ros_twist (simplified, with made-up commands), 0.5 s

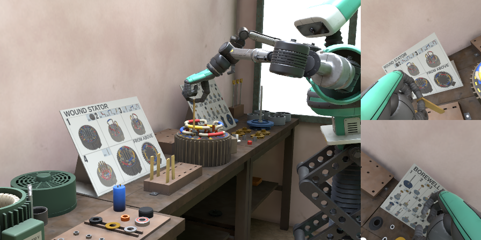R 501 -473 1065, -12 3 -99, 96 -26 -12, 12, tips 18 28 107, 17 67 107, 7 43 74, -10 40 65, -22 39 59. L 542 174 1016, 12 1 -99, -99 -2 -12, 0, tips 18 -37 106, 19 -52 108, 7 -45 64, -10 -42 57, -22 -41 52. Base. Camera 259 1711 1250, 21 -96 -18, -98 -21 1

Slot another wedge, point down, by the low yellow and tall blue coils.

right_twist: {linear: {x: 0.000, y: 0.000, z: 0.000}, angular: {x: 0.00, y: 0.00, z: 0.00}}
right_gripper: {position: 0.012}
right_thumb: {thumb_x: 0.000, thumb_y: 0.000, thumb_z: 0.000}
right_index: {index_x: 0.000, index_y: 0.000, index_z: 0.000}
right_middle: {middle_x: 0.000, middle_y: 0.000, middle_z: 0.000}
right_ring: {ring_x: 0.000, ring_y: 0.000, ring_z: 0.000}
right_little: {little_x: 0.000, little_y: 0.000, little_z: 0.000}
left_twist: {linear: {x: -0.049, y: -0.269, z: 0.001}, angular: {x: -0.01, y: -0.01, z: 0.65}}
left_gripper: {position: 0.000}
left_thumb: {thumb_x: 0.000, thumb_y: 0.000, thumb_z: 0.000}
left_index: {index_x: 0.000, index_y: 0.000, index_z: 0.000}
left_middle: {middle_x: 0.000, middle_y: 0.000, middle_z: 0.000}
left_ring: {ring_x: 0.000, ring_y: 0.000, ring_z: 0.000}
left_little: {little_x: 0.000, little_y: 0.000, little_z: 0.000}
cmd_vel: {linear: {x: 0.000, y: 0.000}, angular: {z: 0.000}}
